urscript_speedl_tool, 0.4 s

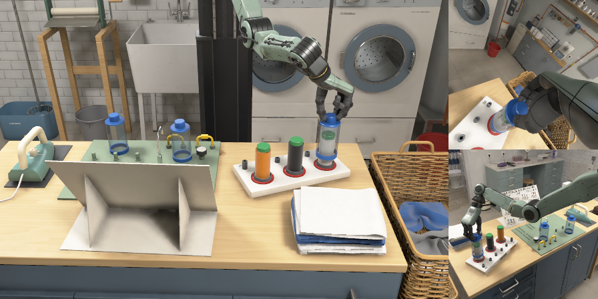R 329 645 1298, 0 100 1, 93 0 36, 29, tips 20 30 149, 31 79 150, 8 78 150, -13 52 67. Camera 1725, -1 51 86, 100 2 0

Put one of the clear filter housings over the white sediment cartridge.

speedl(in_tool([0.001, 0.000, 0.047, 0.00, 0.00, 0.00]), a=5)
rq_move(223)
set_thumb([-0.003, 0.001, -0.002])
set_index([0.000, 0.000, 0.000])
set_middle([0.000, 0.000, 0.000])
set_ring([0.000, 0.000, 0.000])
